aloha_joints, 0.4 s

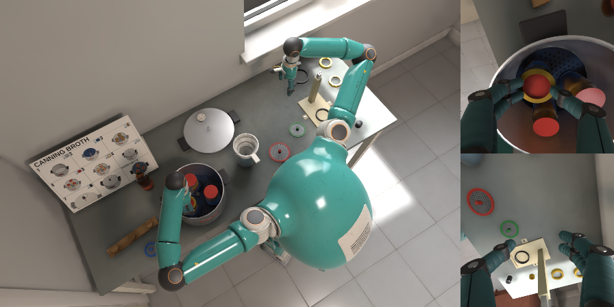R joints 143 104 -84 121 119 -104 86, 382 -325 215, 0 0 -100, 81 -59 0, 69, tips 0 -44 145, 12 43 147, -12 43 147. L joints 104 106 -57 130 -68 95 19, 372 320 128, -2 2 -100, 83 -56 -3, 41, tips 0 29 144, 12 -29 145, -12 -29 145. Torso joints 350. Base. Camera -45 428 1424, 30 -27 -92, -75 -66 -5
[1.815, 1.842, -0.988, 2.262, -1.184, 1.651, 0.326, 0.32, 0.000, 0.029, 0.144, 0.012, -0.029, 0.145, -0.012, -0.029, 0.145, 2.499, 1.815, -1.466, 2.107, 2.076, -1.816, 1.502, 0.55, 0.000, -0.044, 0.145, 0.012, 0.043, 0.147, -0.012, 0.043, 0.147, 0.350, 0.000, 0.000, 0.000]

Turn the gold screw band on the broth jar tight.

[1.881, 1.856, -1.086, 2.305, -1.229, 1.610, -0.583, 0.21, 0.000, 0.024, 0.143, 0.012, -0.025, 0.145, -0.012, -0.025, 0.145, 2.501, 1.809, -1.465, 2.103, 2.077, -1.818, 1.504, 0.55, 0.000, -0.044, 0.145, 0.012, 0.043, 0.146, -0.012, 0.043, 0.147, 0.350, 0.000, 0.000, 0.000]
